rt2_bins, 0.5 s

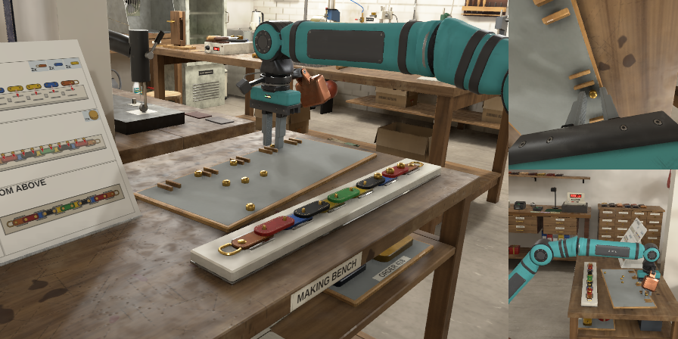R 922 -337 26, 0 0 -100, 95 -32 0, 25. Camera 512 704 333, 38 -87 -32, -91 -41 2

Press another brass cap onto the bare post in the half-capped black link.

0 128 129 128 128 128 128 255
